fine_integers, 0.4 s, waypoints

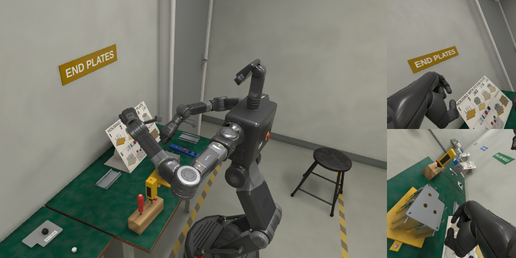R 439 90 172, 27 11 -96, -2 99 11, 4, tips 18 34 106, 18 61 108, 7 44 74, -10 40 66, -21 39 59. L 450 341 447, 44 -49 -75, -74 27 -61, 7, tips 18 -31 106, 18 -63 108, 6 -44 74, -10 -40 66, -21 -39 60. Base. Camera -351 1163 1138, 42 -73 -54, -85 -53 7
43939,9023,17233,-35,28674,1658,363,1751,3360,10610,1799,6060,10786,669,4386,7425,-986,3971,6553,-2127,3894,5942,44964,34120,44712,-14981,24034,-10517,708,1769,-3123,10603,1763,-6303,10831,632,-4359,7421,-963,-4043,6623,-2120,-3916,5956,0,0,0

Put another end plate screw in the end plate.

47889,-2922,8693,3433,28364,297,370,1753,3366,10611,1779,6045,10774,666,4395,7445,-989,3972,6535,-2115,3928,5910,44953,34137,44697,-14979,24027,-10518,708,1768,-3119,10596,1784,-6199,10813,626,-4401,7404,-970,-3982,6556,-2099,-3912,5951,6,-2,1
